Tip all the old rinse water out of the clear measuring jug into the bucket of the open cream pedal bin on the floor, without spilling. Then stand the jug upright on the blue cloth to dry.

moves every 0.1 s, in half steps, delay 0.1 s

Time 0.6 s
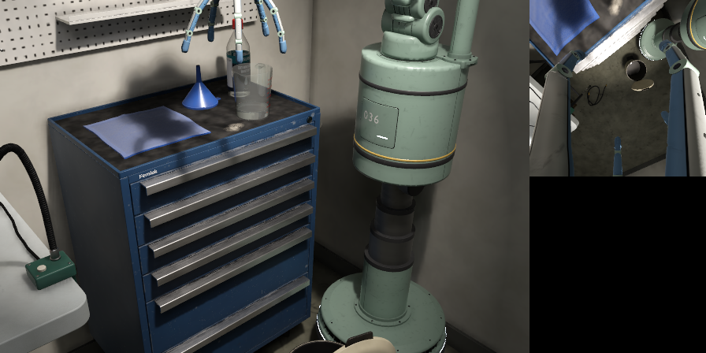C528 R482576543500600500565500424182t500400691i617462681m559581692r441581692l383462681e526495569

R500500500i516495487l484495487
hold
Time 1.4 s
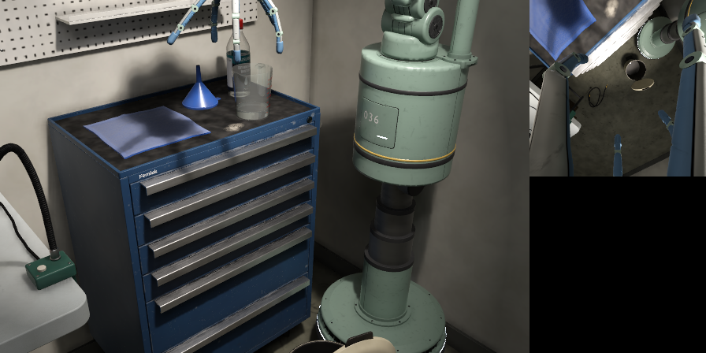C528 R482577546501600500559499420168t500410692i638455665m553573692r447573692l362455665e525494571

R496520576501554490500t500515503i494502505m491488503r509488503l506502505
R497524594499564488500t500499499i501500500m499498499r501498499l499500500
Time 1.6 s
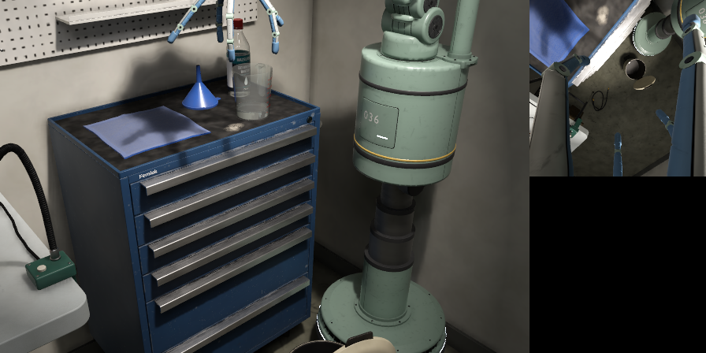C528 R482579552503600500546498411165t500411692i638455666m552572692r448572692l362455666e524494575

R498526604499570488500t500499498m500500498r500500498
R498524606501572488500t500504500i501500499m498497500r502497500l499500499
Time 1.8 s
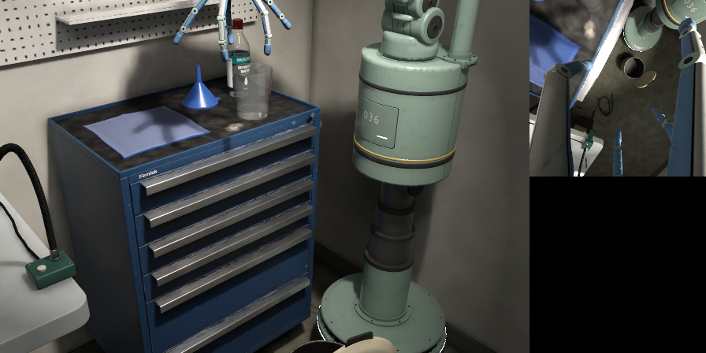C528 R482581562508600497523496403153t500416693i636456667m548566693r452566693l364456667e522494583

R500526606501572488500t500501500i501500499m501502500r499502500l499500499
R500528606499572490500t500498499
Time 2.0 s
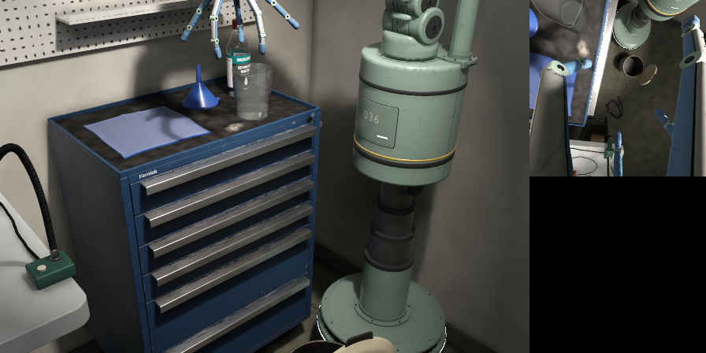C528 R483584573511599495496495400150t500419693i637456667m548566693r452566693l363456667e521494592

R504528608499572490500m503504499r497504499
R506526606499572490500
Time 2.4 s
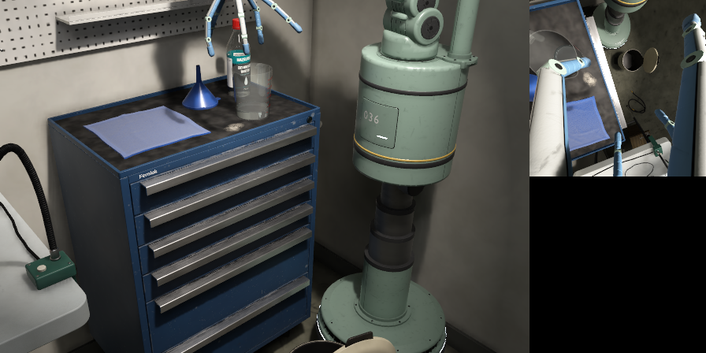C528 R483590595513598486445495416159t500414691i638455665m550569692r450569692l362455665e521495613

R512528607498572492500
R512528605498572492500
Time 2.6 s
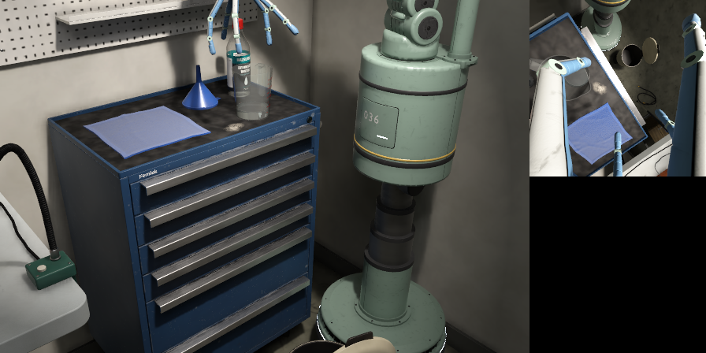C528 R485593606511598482425496434159t500414691i638455665m550569692r450569692l362455665e523496624

R514526603498572494500
R515524597498568496500
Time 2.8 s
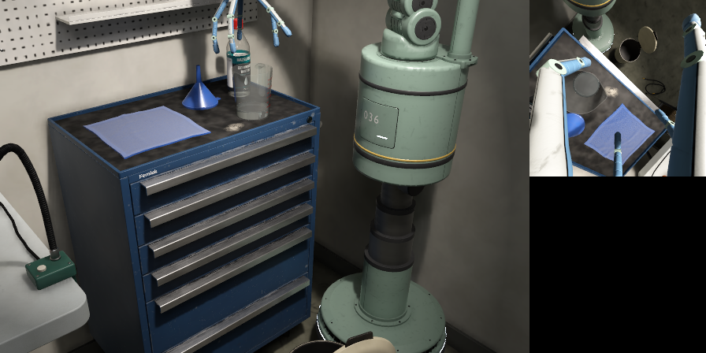C528 R486596617509597478410498456159t500414691i638455665m550569692r450569692l362455665e526498634

R513522585498558496500
R510518569498548496500
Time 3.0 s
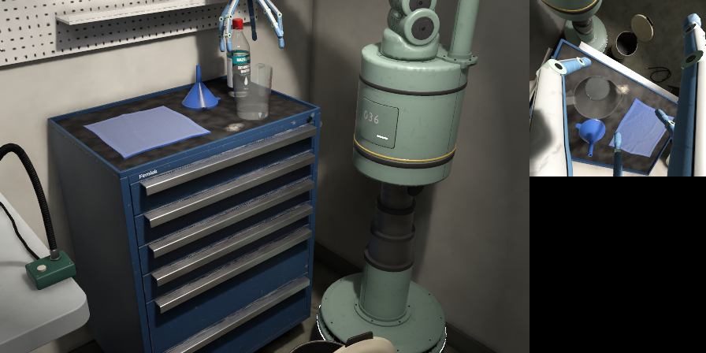C528 R487598627504597475402499479159t500414691i638455665m550569692r450569692l362455665e530499643

R507514546500532498500
R507508526500518500500
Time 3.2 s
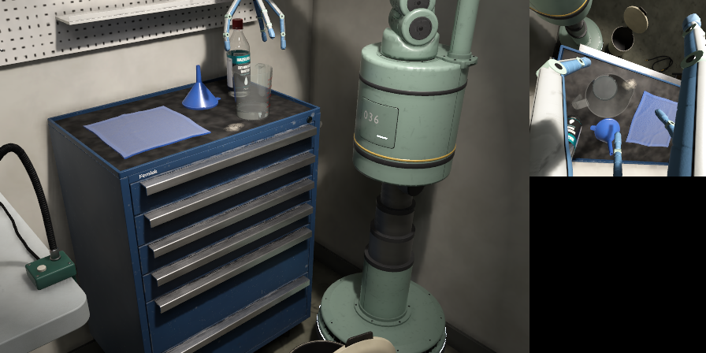C528 R488600633501596474400500495159t500414691i638455665m550569692r450569692l362455665e533501649

R503504510500508500500
hold
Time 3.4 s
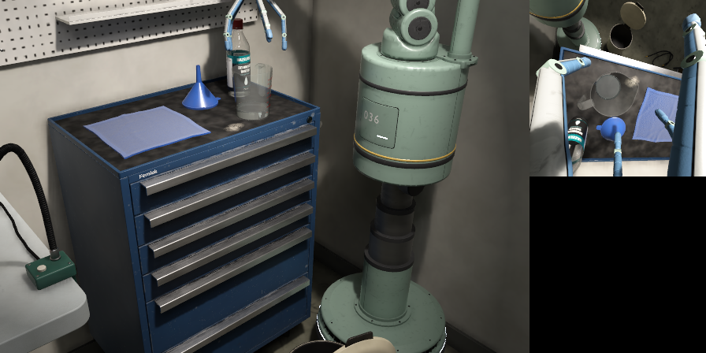C528 R489601635500596473400500500159t500414691i638455665m550569692r450569692l362455665e535501652

hold
hold
R500508502
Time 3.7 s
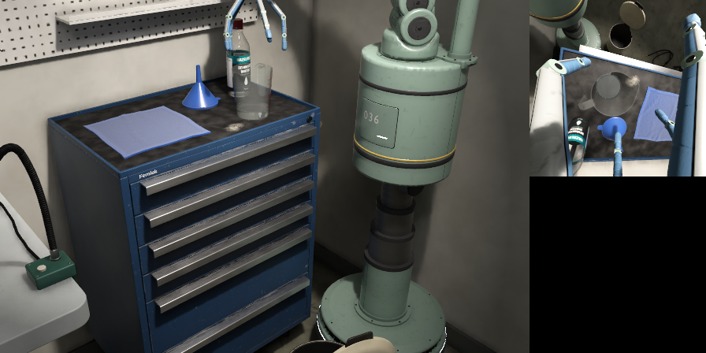C528 R489601636500596474400500501159t500414691i638455665m550569692r450569692l362455665e535501652

R502522504
R502542506502498500500
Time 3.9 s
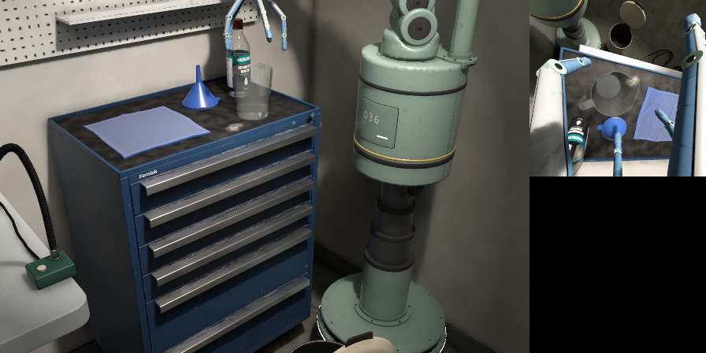C528 R489601636500596474400500501159t500414691i638455665m550569692r450569692l362455665e535502652

R502558506t500507501m499499500r501499500
R502570506502498500500t500509501m498497500r502497500
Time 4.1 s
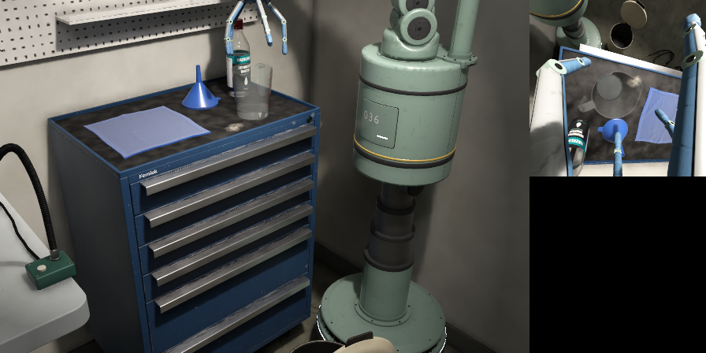C528 R489605636500597474400500500159t500414691i638455665m550569692r450569692l362455665e534504653

R502574504t500506500m498497500r502497500
R500570502t500500499m498497500r502497500
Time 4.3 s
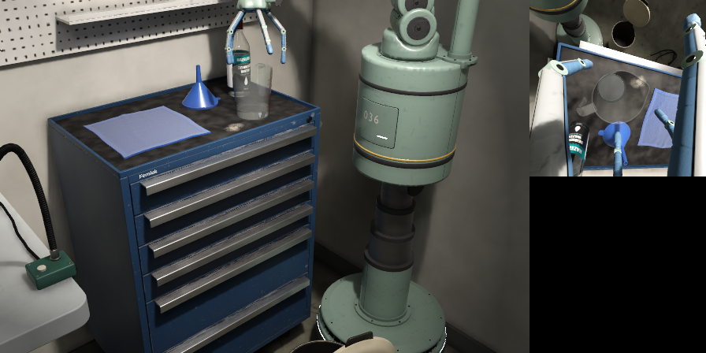C528 R489613637501597474400501499153t500420692i638455665m550568692r450568692l362455665e532508654

R502560500500500500500m498497500r502497500
R500546502t500501500m498497500r502497500
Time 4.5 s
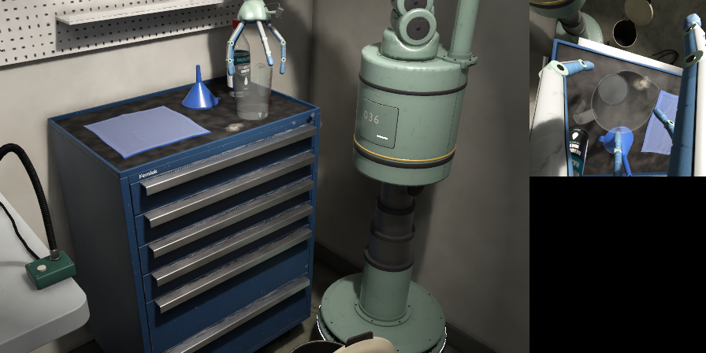C528 R489620637501597474400501499149t500422691i638455665m548566692r452566692l362455665e530512655

R500536500m498497500r502497500
R500526500t500503501m498497500r502497500
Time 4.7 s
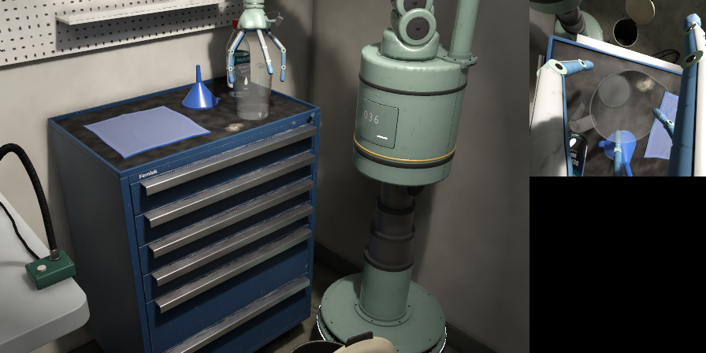C528 R489626637501597474400501499146t500421691i638455665m547564692r453564692l362455665e528516656

R500516500t500503500m497497500r503497500
R500508500m497496500r503496500
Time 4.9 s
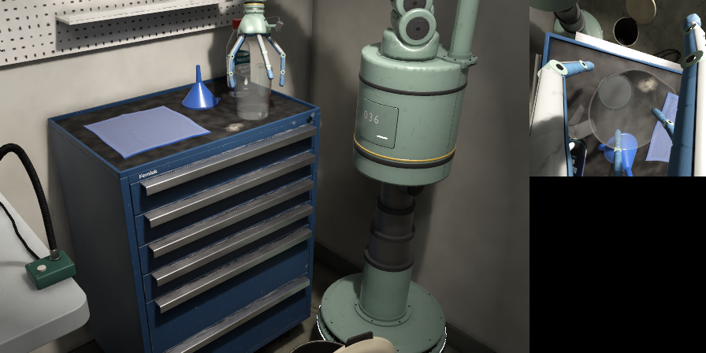C528 R489629637501597474400501499142t500423692i638455665m546563692r454563692l362455665e527517656

Rt500502500
Rt500502500m497496500r503496500
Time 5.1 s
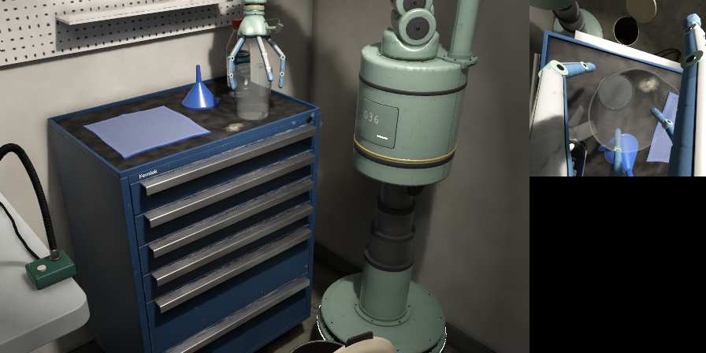C528 R489629637501597474400501499137t500425691i638455665m544560692r456560692l362455665e527518656

Rt500503500r503496500
Rt500503500m500501500r503496500
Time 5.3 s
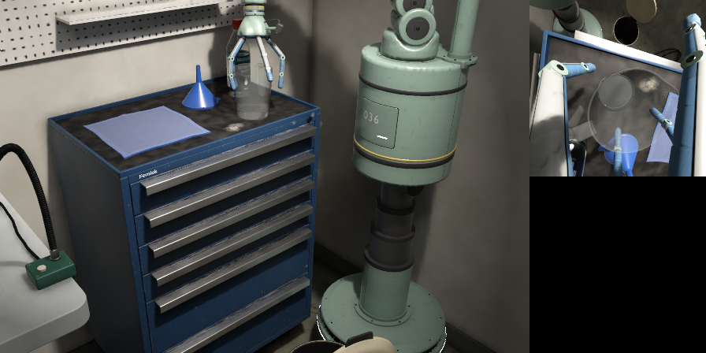C528 R489630637501597474400500499134t500426692i638455665m543559692r458558692l362455665e527518656

Rt500503500r503496500
Rt500503500r503496500
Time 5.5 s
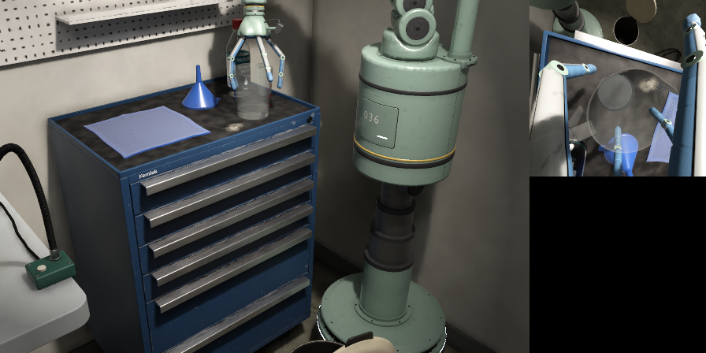C528 R489630637501597474400500499130t500428691i638455665m543559691r460556692l362455665e527518656

Rt500503500r503496500
Rt500503500r503496500
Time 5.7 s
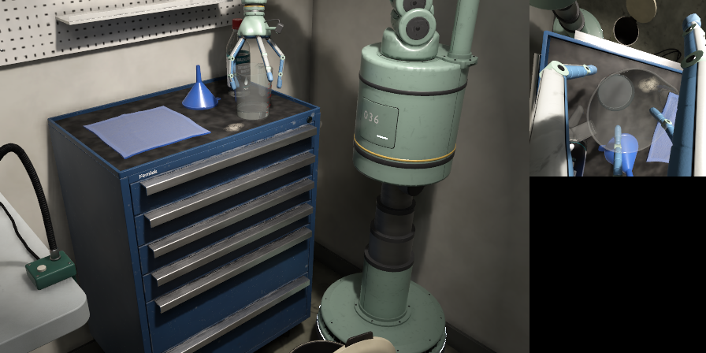C528 R489630637501597474400500499127t500430691i638455665m543560692r461553692l362455665e527518656

Rt500503500r503496500
Rt500503500r503496500
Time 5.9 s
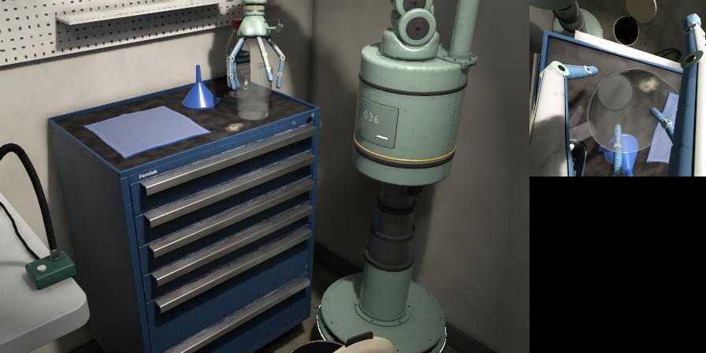C528 R489630637501597474400501499124t500432691i638455665m543560692r463551692l362455665e527518656

Rt500503500r503496500
Rt500503500r500501500
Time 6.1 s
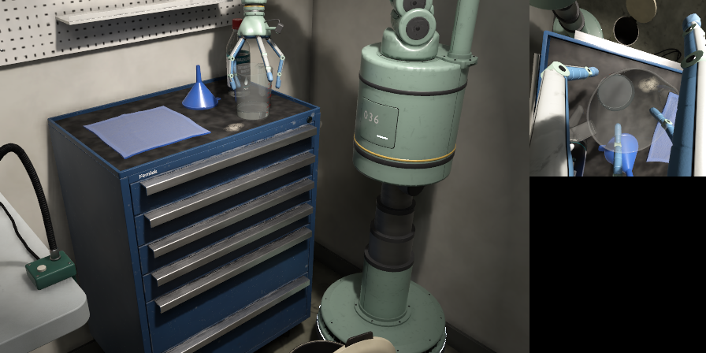C528 R489630637501597474400500499121t500434691i638455665m543560692r464549692l362455665e527518656

hold
Rt500502500r499501500
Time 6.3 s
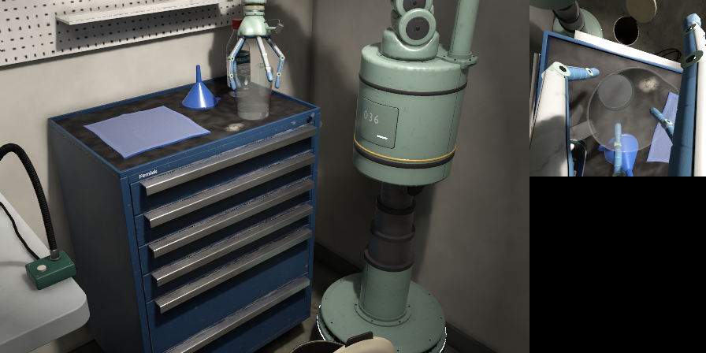C528 R489630637501597474400500499119t500436691i638455665m543560692r465548692l362455665e527518656

Rt500502500
Rt500502500
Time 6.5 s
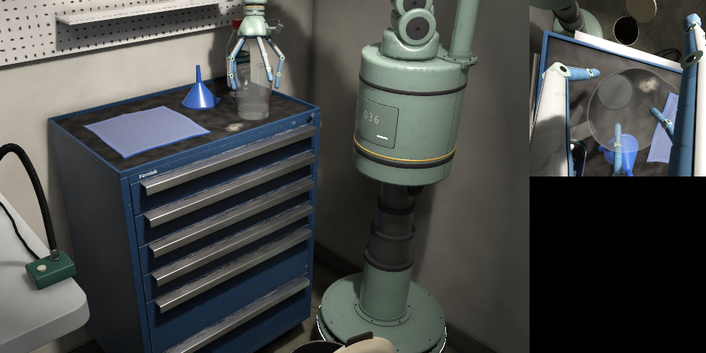C528 R489630637501597474400501499119t500437691i638455665m543560692r464549692l362455665e527518656

Rt500502500
hold
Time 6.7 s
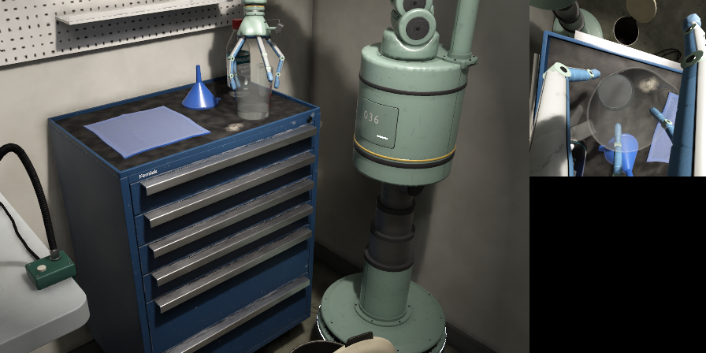C528 R489630637501597474400501499119t500438691i638455665m543560692r464549692l362455665e527518656

hold
hold
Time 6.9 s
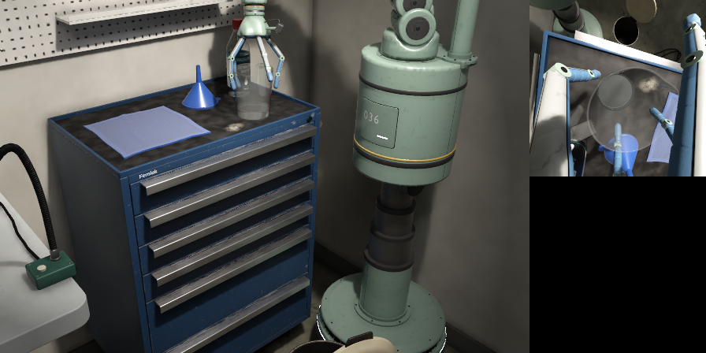C528 R489630637501597474400501499118t500439691i638455665m543560692r464549692l362455665e527518656

hold
hold
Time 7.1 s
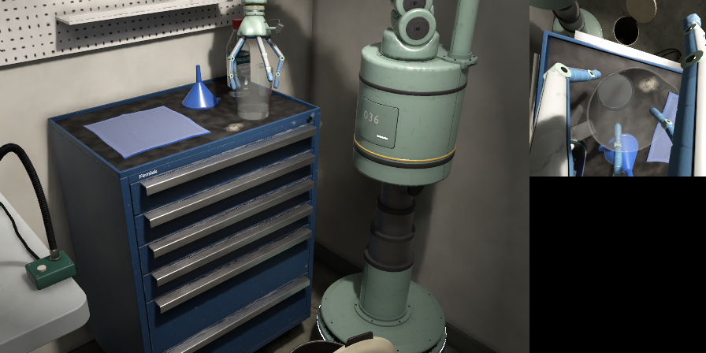C528 R489630637501597474400500499118t500439691i638455665m543560692r464549692l362455665e527518656

Rt500502500i499500502m497495500r503495500l501500502
Rt500497500i501500500m499499500r501499500l500500501
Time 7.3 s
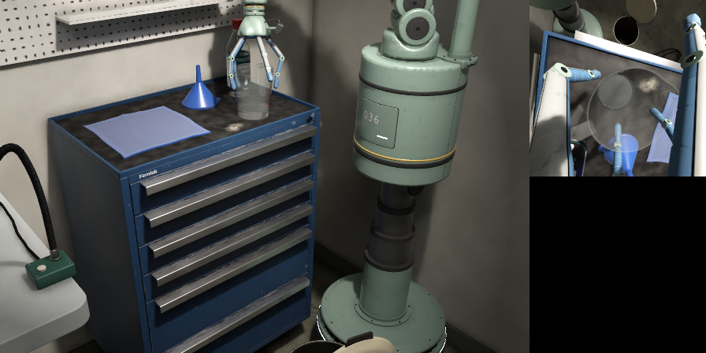C528 R489630637501597474400501499118t500439691i638455665m543560692r464549692l362455665e527518656

Rt500501500m497496500r503496500
Rm500501500r500501500
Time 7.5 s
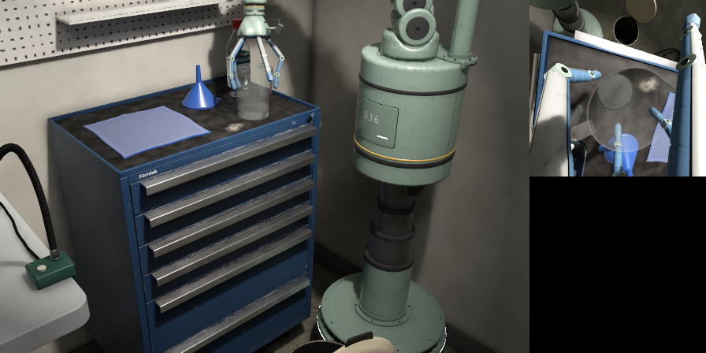C528 R489630637501597474400500499115t500440691i638455666m542558691r465548692l362455666e527518656

Rt500502500l499500499
Rt500501500
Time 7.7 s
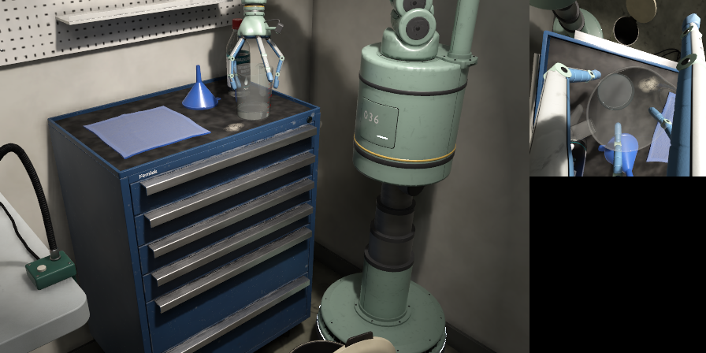C528 R489630637501597474400500499114t500440691i639455665m542558691r465548692l362455666e527518656

hold
Rt500501500
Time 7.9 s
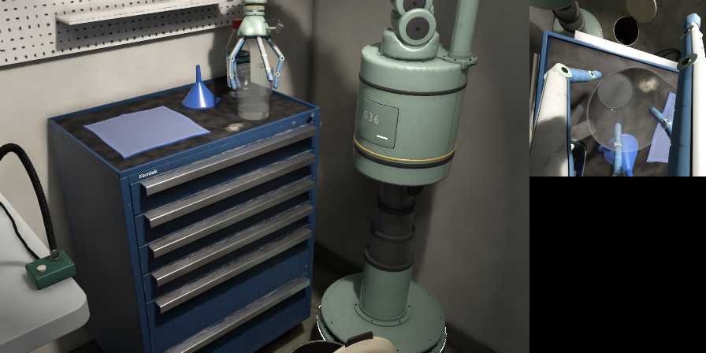C528 R489630637501597474400501499115t500441691i639455665m543559691r465549692l362455666e527518656

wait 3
Rt500499500i499500501m498498500r502498500
Rt500511499i496501504m492489500r508489499l505502505
Rt500498500i499500500m499498500r501498500l500500501
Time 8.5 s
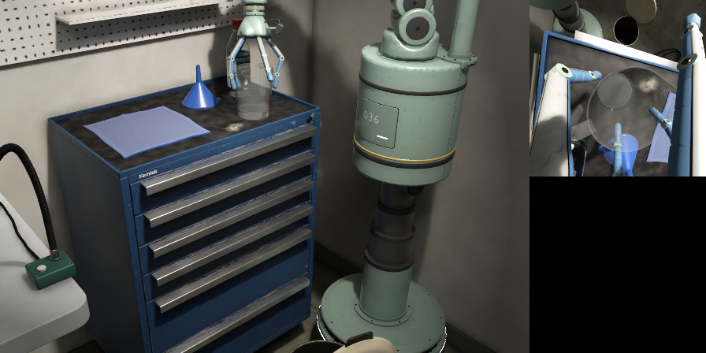C528 R489630637501597474400500499115t500441691i639455665m542558691r465548692l362455665e527518656

Rt500499500m499499500r501499500l499500499
Rt500512499i499500501m493490500r507491499l501500500
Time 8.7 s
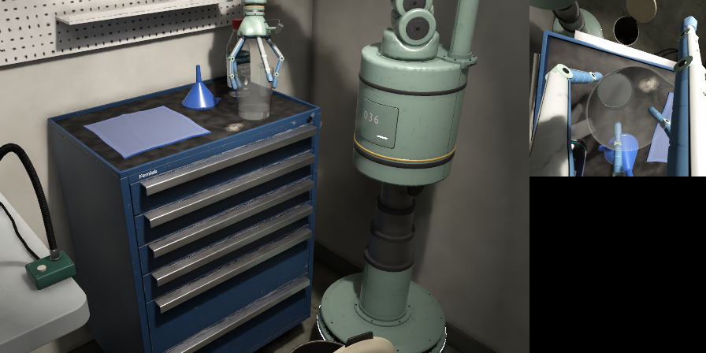C528 R489630637501597474400501499110t500443691i636456668m541556691r466546691l364456668e527518656

Rt500525497i493502506m486481500r513482498l505502505
Rt500531495i491503508m482475499r517477496l507502506
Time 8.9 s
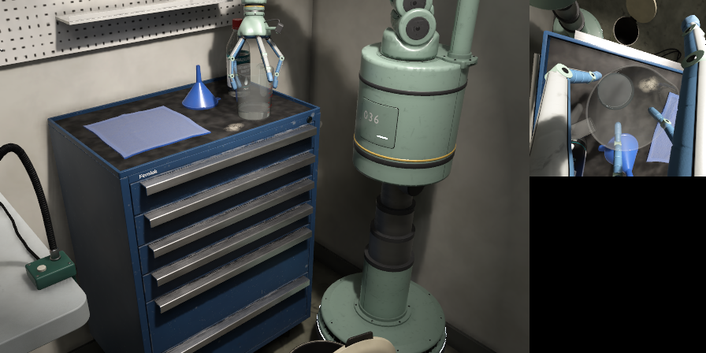C528 R489630637501597475400501499109t500444691i637455666m541556691r467546691l366456669e527518656

Ri491503507l507502506
Ri491503507l508503506
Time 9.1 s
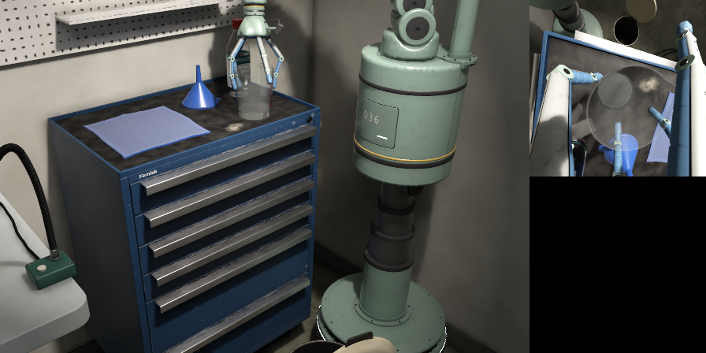C528 R489630637501597475400501499107t500445691i631458672m541556691r467545691l370458673e527518656

Rt500529494i491503507l507502505
R500494500i490503506l504501502
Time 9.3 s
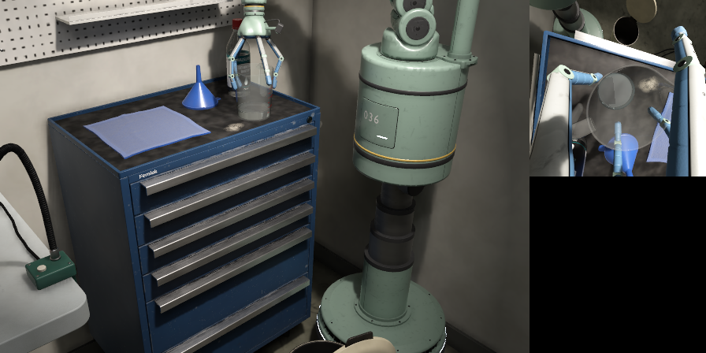C528 R489630637501597475400501499106t500446692i626459676m541556691r468545691l377460678e527518656

R500488500i490503506l499500499
R500478500i490503506r517478496
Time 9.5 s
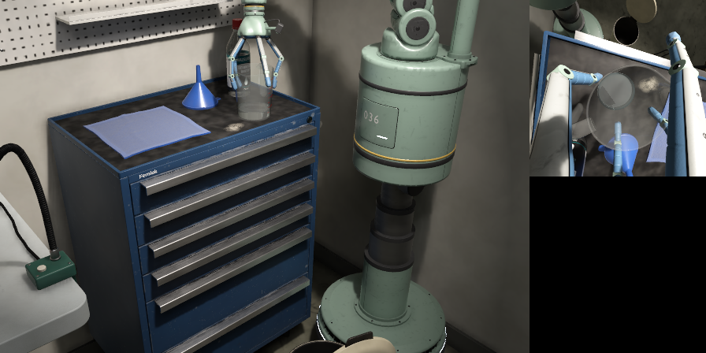C528 R489629637501597475400501499106t500446691i619461681m541556691r467545691l384462684e527518656

R500466498500498500500i490503505r517478496
R500450492500496500500
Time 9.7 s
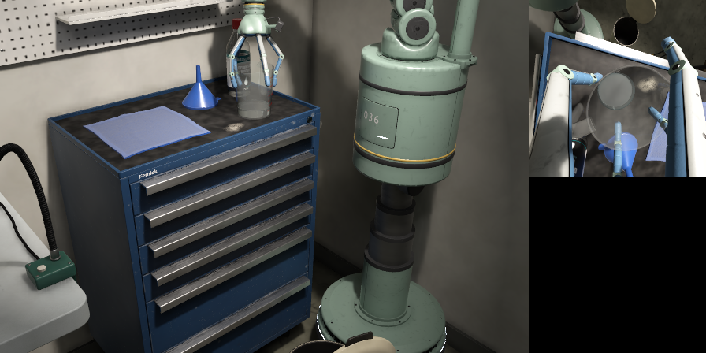C528 R489627637501597475400501499106t500446691i613463684m541556691r467545691l386463685e528517656

R501442480500492500500i494502503r517479496
R506452458500482500500i496501502m481476499r517479496
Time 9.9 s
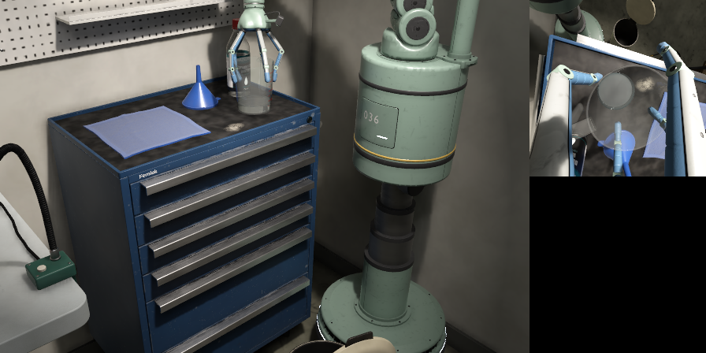C528 R489623636501597475400501498106t500446691i606465687m541556691r467545691l386463685e529514655

R509470438498474498500r517479496
R510486422498468498500r517479496l495498497
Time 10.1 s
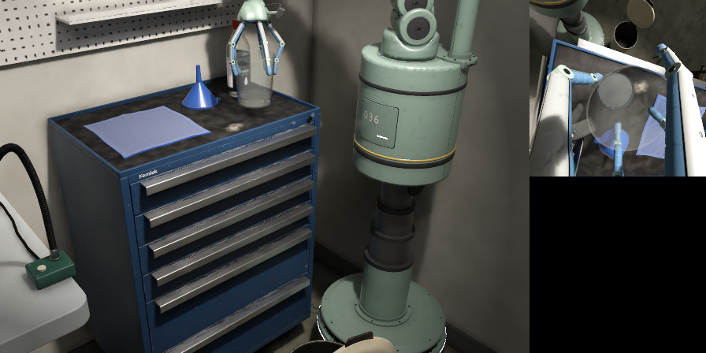C528 R490617633502597475400500492106t500446691i604466689m541556691r467545691l386463685e530510652

R513490413498464498500r518479496
R517492403498460498500m481476498r518479496
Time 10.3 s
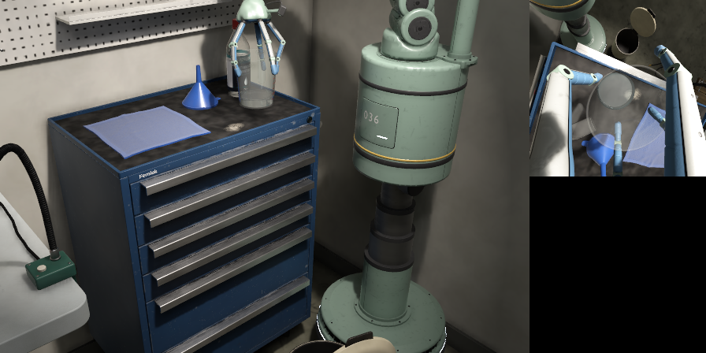C528 R491616625506597475402501481106t500446691i603467689m541556692r467545691l386463685e528508647

R520496393498458500500m481476498r518479496
R524500387498454500500m481476499r518479496
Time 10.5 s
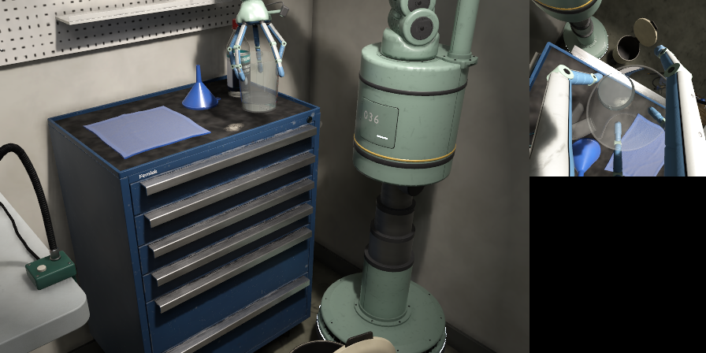C528 R493615615510597476406502467106t500446691i603467689m541556692r467545691l383462683e526507640

R526504383498452500500m481476499r518479496
R524512383498452500500m481476499r518479496
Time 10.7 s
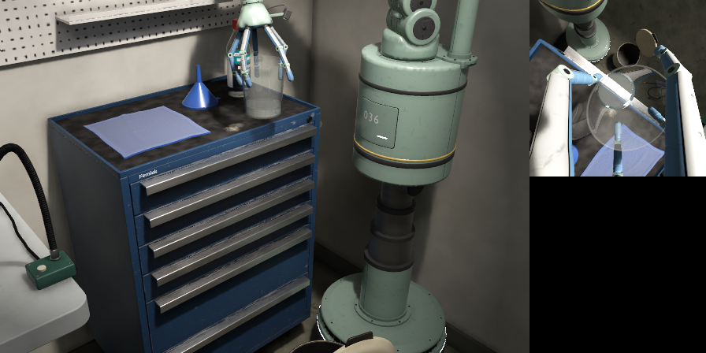C528 R496615603514597478412502452106t500446691i603467689m541556692r467545691l383462683e523506632

R526522383500452502500m481476498r518479496
R526534387500452504500m481476498r518480496
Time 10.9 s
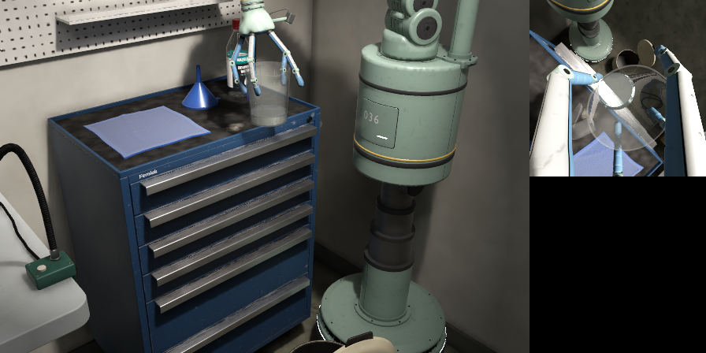C528 R499617591518597481423502437106t500446691i603467689m541556692r467545691l383462683e521507622

R526546391500450504500m481476498r519480496
R522560399502450506500m481476498r519480496
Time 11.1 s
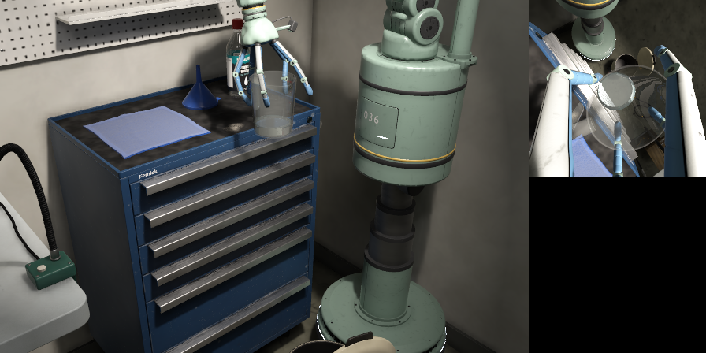C528 R501620579520597485435502424106t500446691i603467689m541556692r467545691l383462683e519508610

R517570405503452510500m481476498r519480496
R515580413505454512500m481476498r519480496
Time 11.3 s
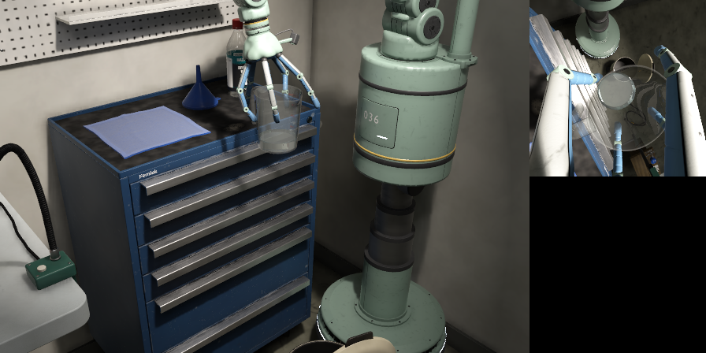C528 R504626568521597490450502413106t500446691i603467689m541556692r467545691l383462683e517512598

R513584419507454516500m481476498r519480496
R510588420507456518500m480476498r519480496
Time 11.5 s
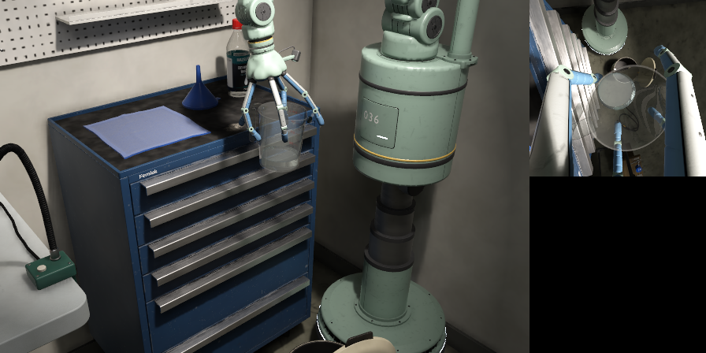C528 R505635559518598496466503406106t500446691i603467689m541556692r467545691l383462683e516517584

R510586422507456520500m480476498r519480496
R506586426507456524500m480476498r519480496
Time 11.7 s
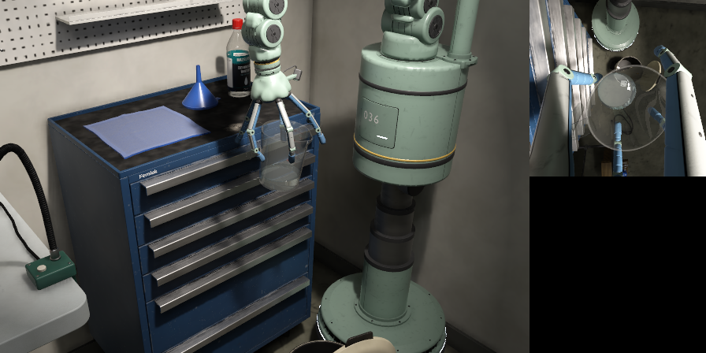C528 R506644551513599502482504402106t500446691i603467689m541556692r468545691l383462683e517524571

R504582430507458526500m480477498r520480496
R503572438507462524500m480477498r520480496
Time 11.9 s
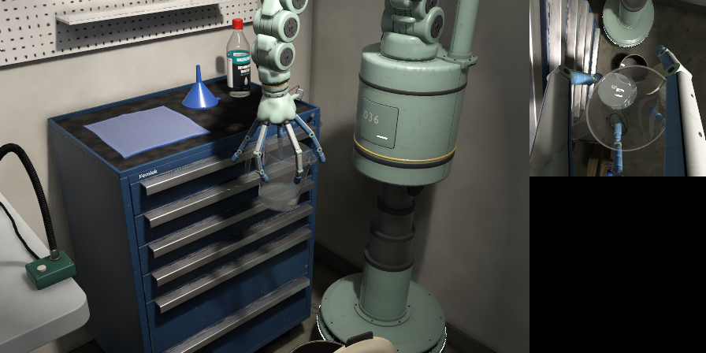C528 R506654543504600507498507400106t500446691i603467689m541556692r468545691l383462683e521530558

R501560446503468522500m480477498r520481496
R502548460503474518500m480477498r520481496
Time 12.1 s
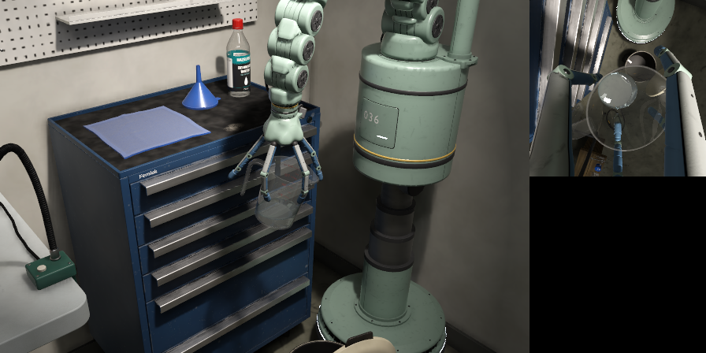C528 R506662536494599510512510401106t500446691i603467689m541556692r468545691l383462683e526537546

R500536470501480514500m480477498r520481496
R499524480499486510500m480477498r520481496
